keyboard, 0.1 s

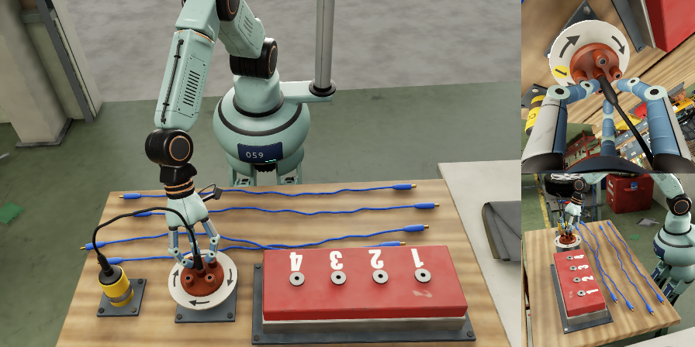R -196 804 583, 12 90 -42, 29 -44 -85, 30, tips 0 -23 146, 20 12 147, -20 12 147. Base. Camera 960, -5 69 72, 100 7 0

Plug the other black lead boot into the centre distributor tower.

> d1 r5 s1
